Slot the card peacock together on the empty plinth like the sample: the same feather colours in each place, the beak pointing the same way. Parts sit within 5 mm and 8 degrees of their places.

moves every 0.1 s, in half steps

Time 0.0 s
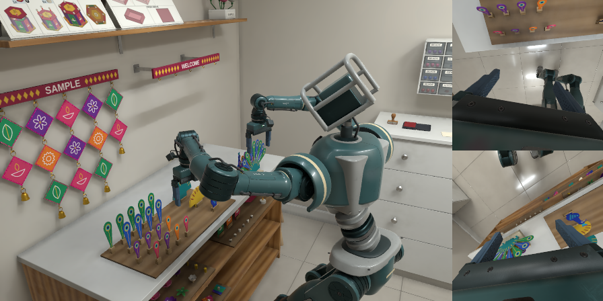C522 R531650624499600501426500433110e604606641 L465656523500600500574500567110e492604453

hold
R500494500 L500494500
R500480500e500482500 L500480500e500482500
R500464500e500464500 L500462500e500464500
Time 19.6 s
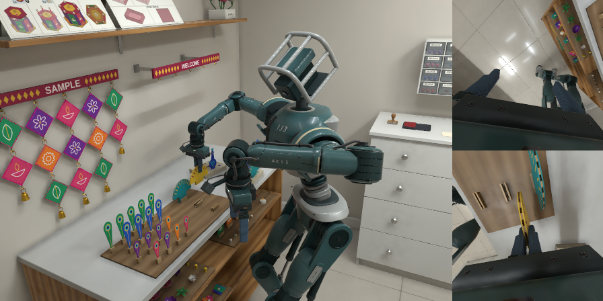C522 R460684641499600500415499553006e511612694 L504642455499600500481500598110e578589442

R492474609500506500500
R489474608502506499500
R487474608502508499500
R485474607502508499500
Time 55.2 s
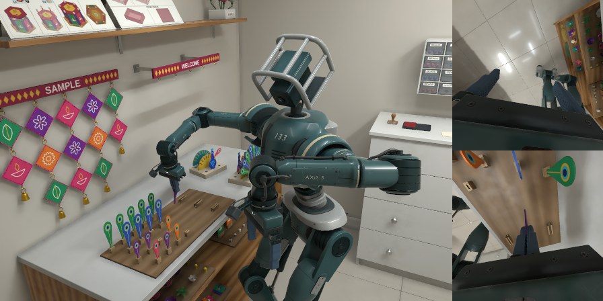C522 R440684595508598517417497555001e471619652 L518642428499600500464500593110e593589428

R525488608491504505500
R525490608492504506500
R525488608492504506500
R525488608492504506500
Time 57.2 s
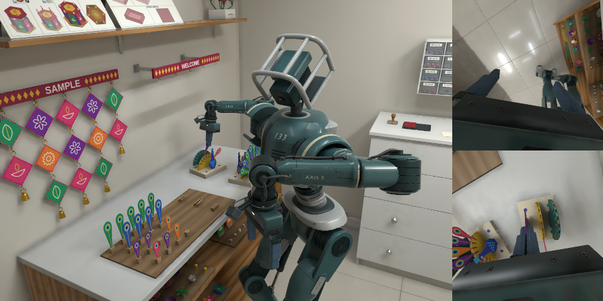C522 R470676709487598487425499566001e545618682 L518642428499600500464500593110e593589428

R543516601492502506500e481514502
R546518599494504505500e471512503
R544520587494504505500e464512503
R538526572495502504500
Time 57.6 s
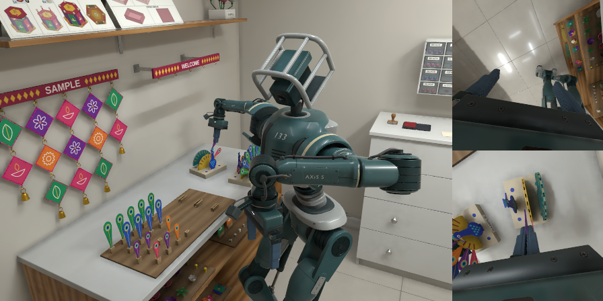C522 R479680729483597482426500568001e539621683 L518642428499600500464500593110e593589428

R520528541
R501526514501500502500
R496518501
hold
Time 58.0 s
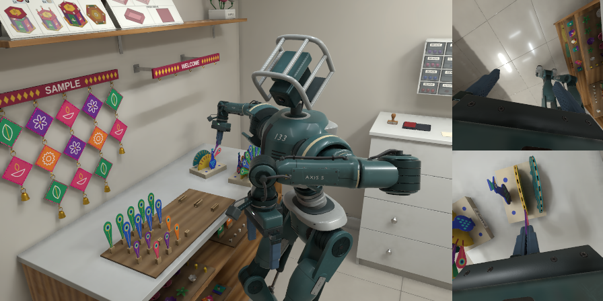C522 R482685734481596481426499568001e535623683 L518642428499600500464500593110e593589428

hold
hold
hold
R499502498499502498500
R497506497495502497500
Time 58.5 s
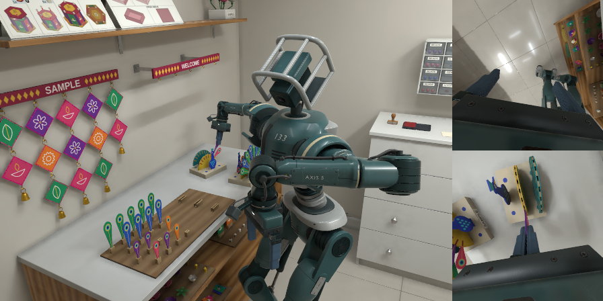C522 R482685734482596481427499568001e535623683 L518642428499600500464500593110e593589428

R495508494
R495510494
R496510495
R496508495
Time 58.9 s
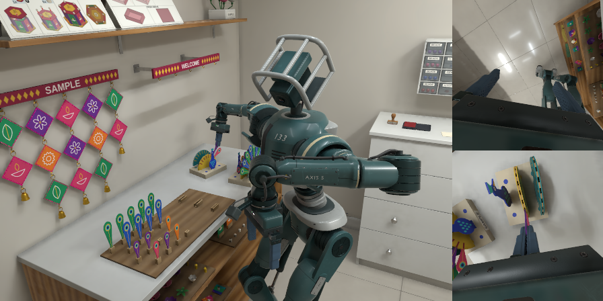C522 R481687733483596479427502568001e533624683 L518642428499600500464500593110e593589428

R495508494
R495508494
R496508495
R496508495
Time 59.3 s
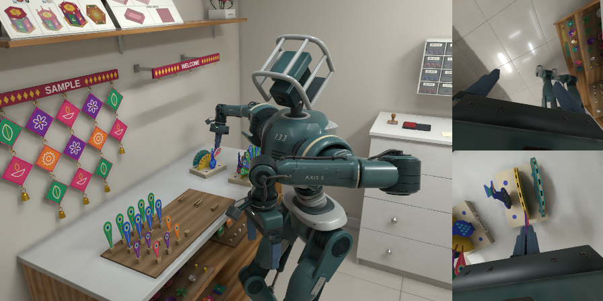C522 R480689732483596479427502568001e533624683 L518642428499600500464500593110e593589428

R495510494
R495510494
R495508494
R495508497
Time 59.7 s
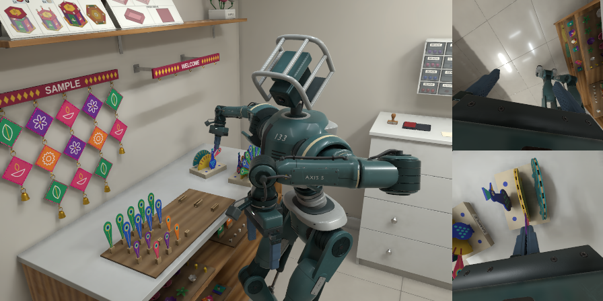C522 R479691730483596479427502568001e533625683 L518642428499600500464500593110e593589428

R495508497
R496506495
R497504497500500500523
R499502498
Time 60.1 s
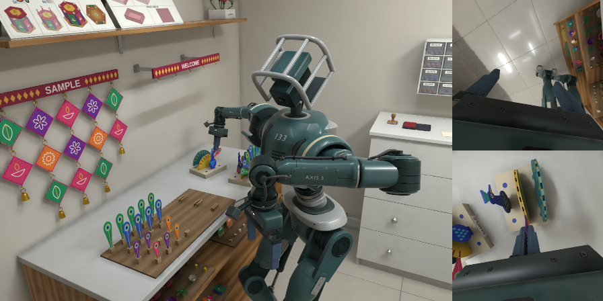C522 R478692730483596479427501568007e533625683 L518642428499600500464500593110e593589428

R499502498
hold
hold
hold
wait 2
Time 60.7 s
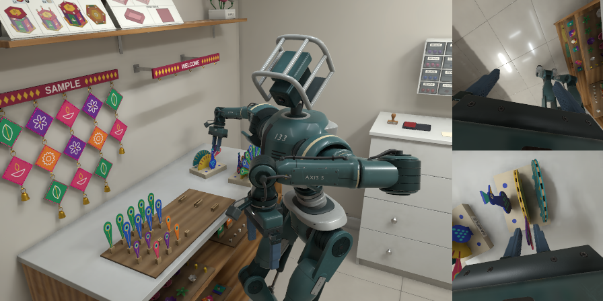C522 R478692730483596479427501568024e533626683 L518642428499600500464500593110e593589428

R506480508
R509460511
R491450495
R467452468502498499500
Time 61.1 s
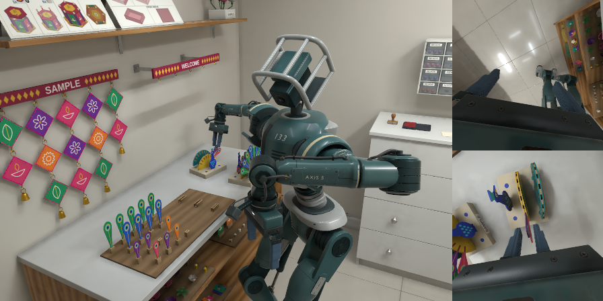C522 R478686730482596479427501568024e534623683 L518642428499600500464500593110e593589428

R450458438503498497500e523488500
R447466417505498496500e527492499
R449474405505498496500e520494499
R457482399505496496500e517494499
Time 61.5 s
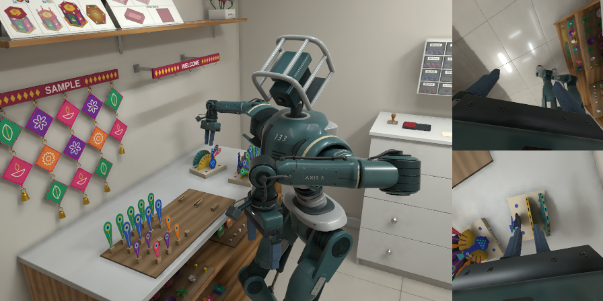C522 R467678714485597482426501567024e539620683 L518642428499600500464500593110e593589428

R462488395505496496500e514490499
R468496393505496496500e506492501
R468498390505496496500e500494500
R472500392506496495500e486496501
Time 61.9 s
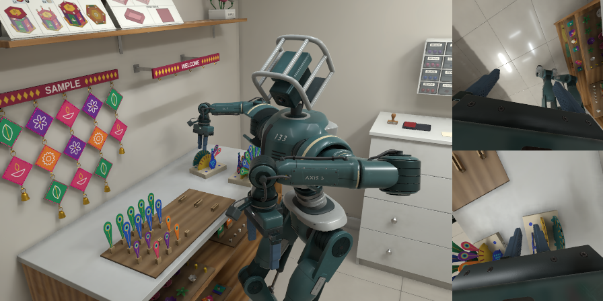C522 R460677692488598486424500565024e540619683 L518642428500600500464500593110e593589428

R474502390506496495500e478494502
R478506389506496495500e471492503
R481508390506496495500e466492502
R481508390506496495500e454496501
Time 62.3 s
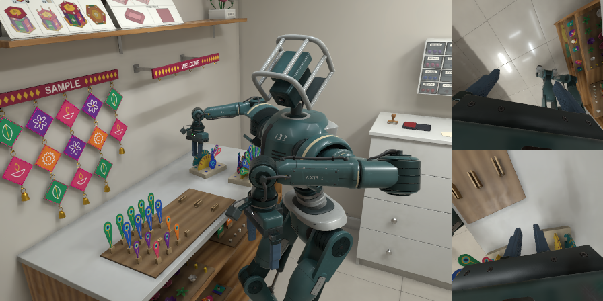C522 R455678669492599491422500563024e535617683 L518642428500600500464500593110e593589428

R482510391505496496500e442496498
R485512392506496495500e435496496
R485512392506496495500
R484512390506496495500
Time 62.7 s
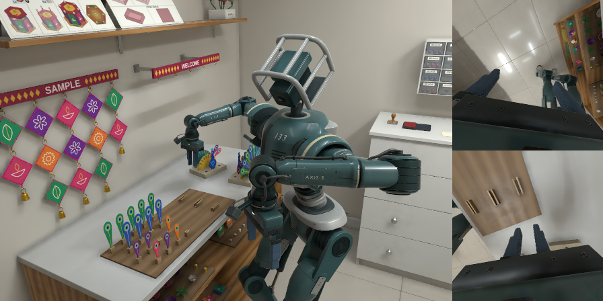C522 R452680646496600496420499561024e521616682 L518642428499600500464500593110e593589428

R485512392506496495500
R485510392506496495500
R484510390506496495500
R484510390509496495500
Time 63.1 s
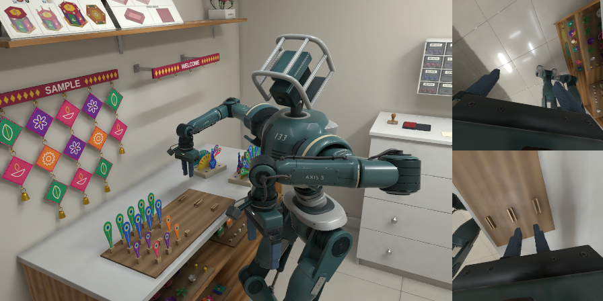C522 R448682623500600501419499558024e501616676 L518642428499600500464500593110e593589428

R482512391509496495500
R482510391508496494500e394500426
R481510393506496495500e402496419
R479508391506494495500
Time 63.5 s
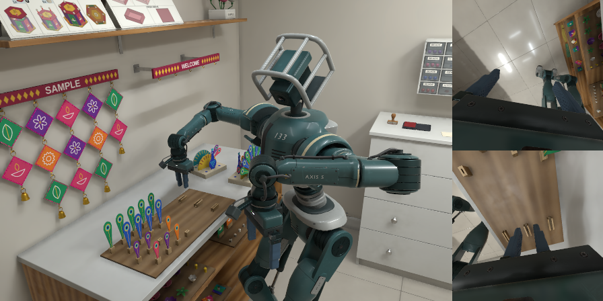C522 R445684600504600507417499556024e479616661 L518642428499600500464500593110e593589428

R479508391508494494500
R479506391509494492500
R478506392511494494500
R475504392509494495500
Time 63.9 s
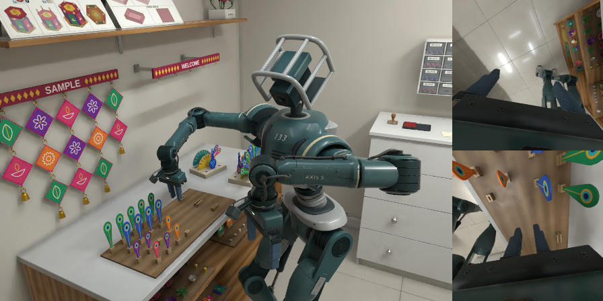C522 R440686577508599515415499552024e463617639 L518642428499600500464500593110e593589428

R473502399508494494500
R476502412509494492500
R481512438506496495500
R490522465503498497500
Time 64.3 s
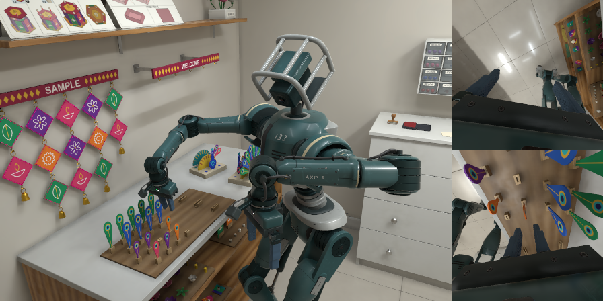C522 R436686559512597521413500549024e456619616 L518642428499600500464500593110e593589428

R496518488
hold
hold
hold
hold
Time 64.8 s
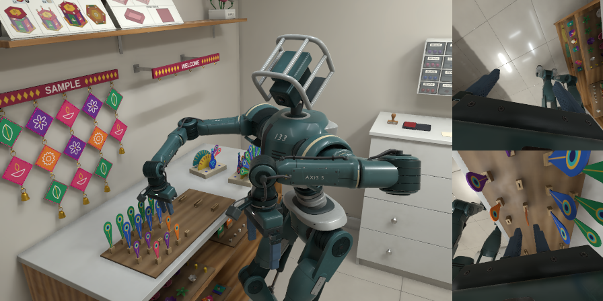C522 R435689557512597522413500549024e456620614 L518642428499600500464500593110e593589428

R497520500
R497540500
R500548500
R499542498
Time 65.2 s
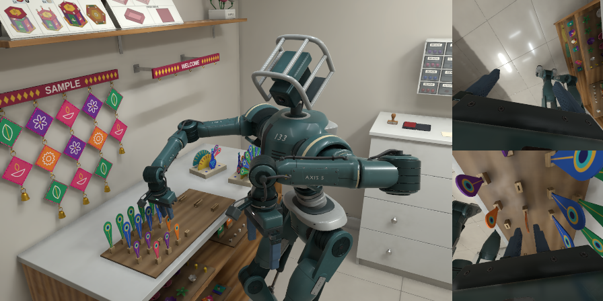C522 R435695557512597522413500549024e456623613 L518642428499600500464500593110e593589428

R500532500
R500520500
R500510500
R500504500
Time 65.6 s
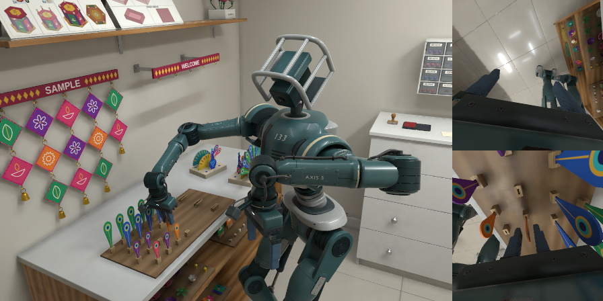C522 R435700557512597522413500549024e456626612 L518642428499600500464500593110e593589428

R500502500
R500502500500500500476
hold
hold
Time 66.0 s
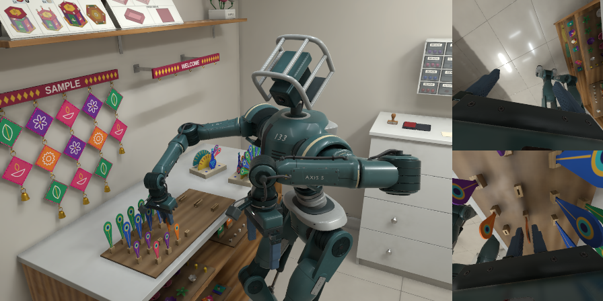C522 R435700557512597522413500549014e456626612 L518642428499600500464500593110e593589428

hold
hold
hold
hold
hold
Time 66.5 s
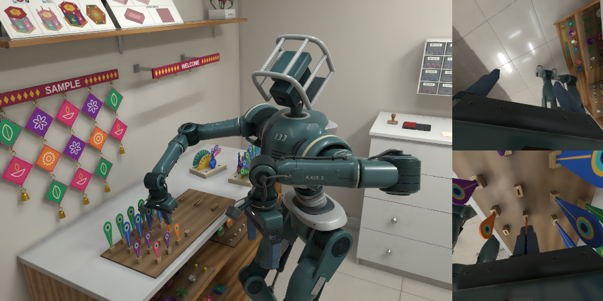C522 R435700557512597522413500549001e456626612 L518642428499600500464500593110e593589428

R498474501
R500452503
R502440512498500501500
R507446528497502503500
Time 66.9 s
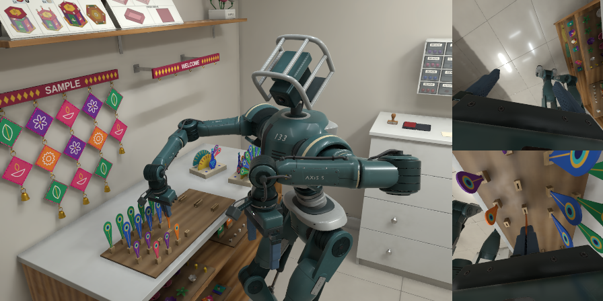C522 R435693558511597521413500549001e456622615 L518642428499600500464500593110e593589428

R513462558495504504500e511470571
R519480587494506505500
R523490605494506505500
R524492606493504503500
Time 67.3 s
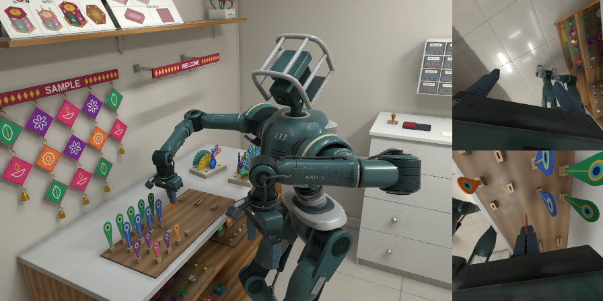C522 R439687577508598516415499552001e461618634 L518642428499600500464500593110e593589428

R524492606493504503500
R524492606494504505500
R523490609494504505500
R523490609495504504500
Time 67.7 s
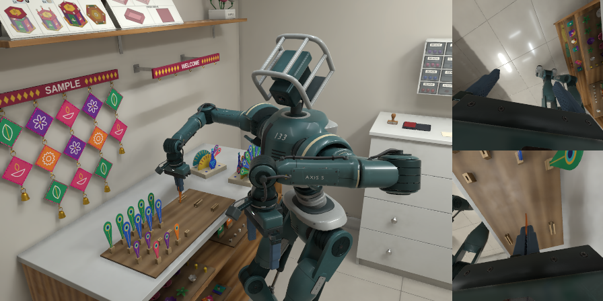C522 R444685600505599510416499554001e474616657 L518642428499600500464500593110e593589428

R523490609495504504500
R523490609495504504500
R525490608495504504500
R525492608497504503500
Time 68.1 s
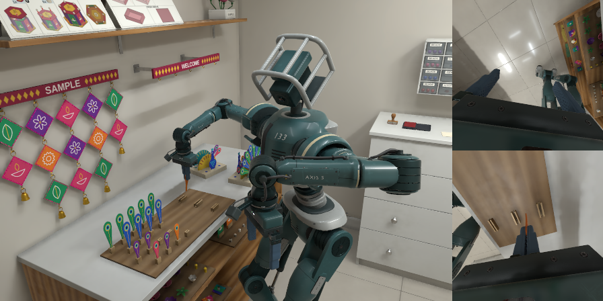C522 R449683623502600506418498557001e495616673 L518642428499600500464500593110e593589428

R525492608497504503500
R522490608496504501500e600502535
R523488609497504503500e599506528
R523490609497504503500e592506519
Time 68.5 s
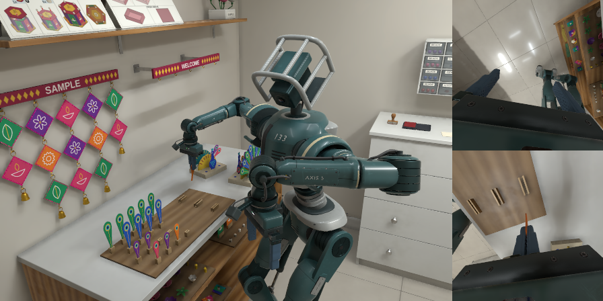C522 R454681646501600503419499559001e516616681 L518642428499600500464500593110e593590428

R524490606495502504500e584506512
R524490606495502504500e577506507
R525492608497504503500e567506503
R525490608497504503500e557502501
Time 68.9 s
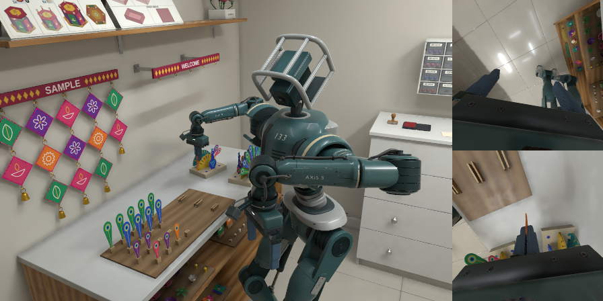C522 R459679668499600500421499561001e532617683 L518642428499600500464500593110e593589428

R525490608495504504500e547504498
R525490608495504504500e539504497
R527492607495504504500e533506497
R528494608495502504500
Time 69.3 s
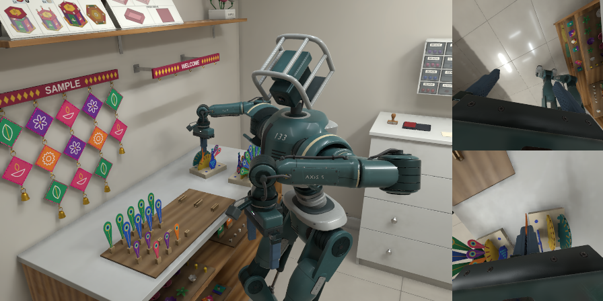C522 R465677691496600496423499563001e541618683 L518642428499600500464500593110e593589428

R528496608495502504500
R529496607494504505500
R531496606494506505500e497508500
R531498603494506505500e486510501
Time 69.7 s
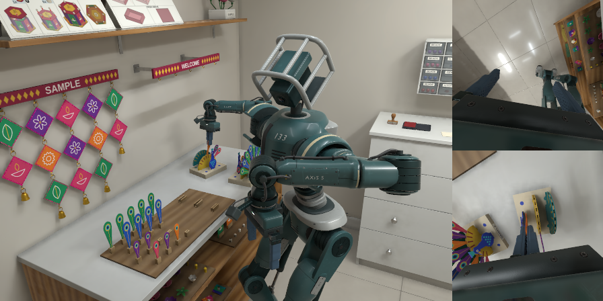C522 R470676711493599491424500565001e542619683 L518642428499600500464500593110e593589428

R529502594494504505500e480506501
R527506578495504504500e476502502
R515514547497502503500e476506502
R502522519
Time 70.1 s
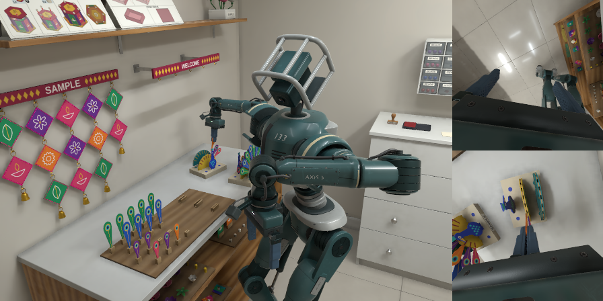C522 R475678727489599487426501567001e538620683 L518641428499600500464500593110e593589428

R495518504
hold
R500500500
hold
R500500500500502500500
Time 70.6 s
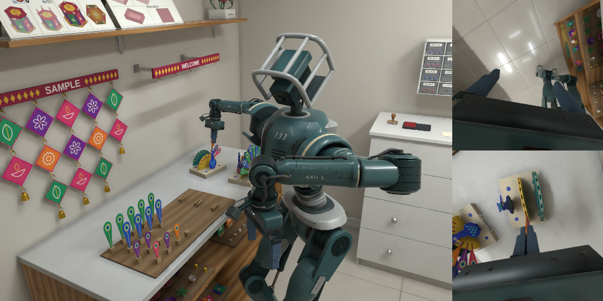C522 R475680727489599488426500567001e537621683 L518642428499600500464500593110e593589428

hold
hold
hold
R500504497
R499508496498502501500
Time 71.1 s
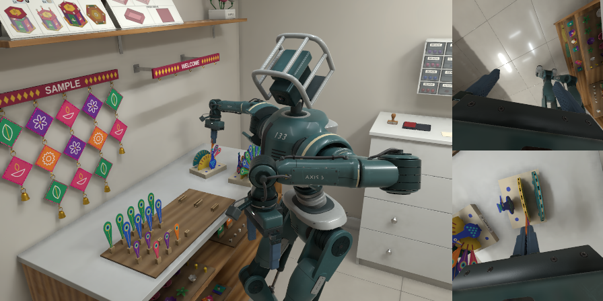C522 R475681727489599488427500568001e537621683 L518642428499600500464500593110e593589428

R498510494
R496512495
R496512495
R496510495
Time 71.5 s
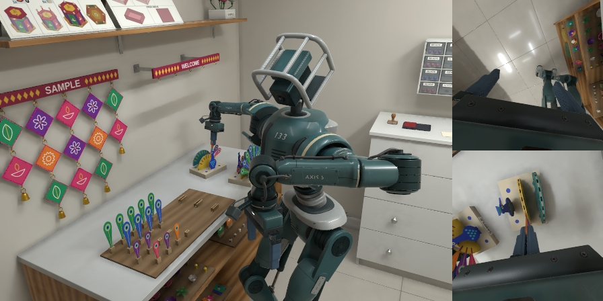C522 R474683726489599487427500568001e537621683 L518642428499600500464500593110e593589428

R497510497
R497512497
R496512495
R495510497
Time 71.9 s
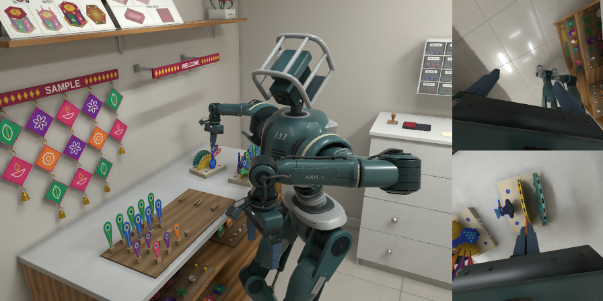C522 R474685725489599487427500568001e537622683 L518642428499600500464500593110e593589428

R497510497
R497510497
R497508497
R497506497500500500523
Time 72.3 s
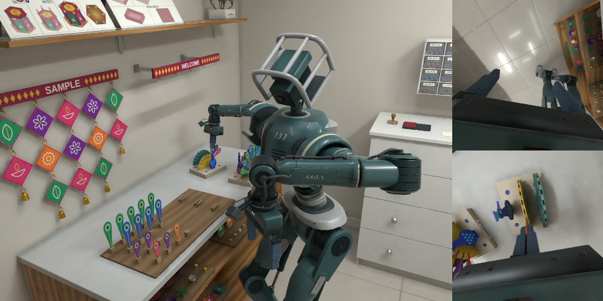C522 R473687725489599487427500568001e536622683 L518642428499600500464500593110e593589428

hold
hold
hold
hold
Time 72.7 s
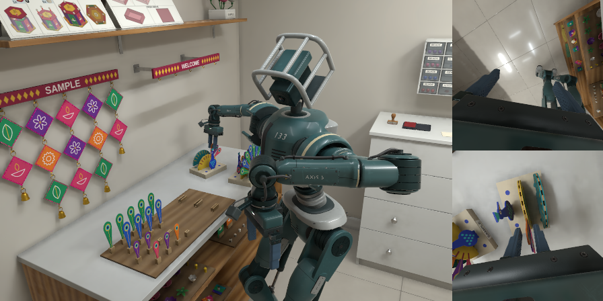C522 R473687725489599487427500568024e536622683 L518642428499600500464500593110e593589428

hold
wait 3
R503478503
R500456503
R481450482e504492499
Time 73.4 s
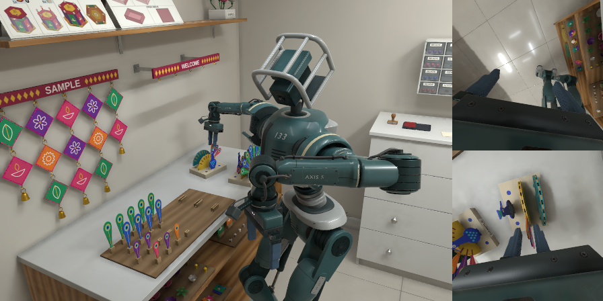C522 R473682725489599487427500569024e537621683 L518642428499600500464500593110e593589428

R457460455503498500500
R441472427
R440480409503498497500
R447488399503498497500e493500501
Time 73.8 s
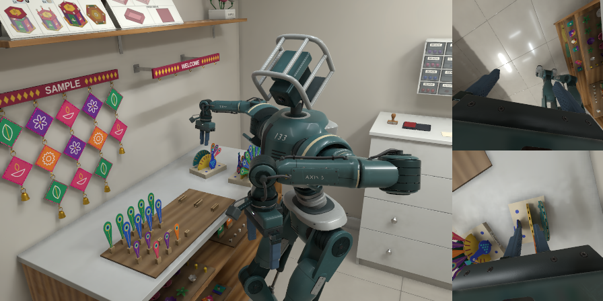C522 R461676709490599489426500568024e536619683 L518642428499600500464500593110e593589428

R453494394502496499500
R461498390502496499500
R468502390500496497500
R473504386502496499500
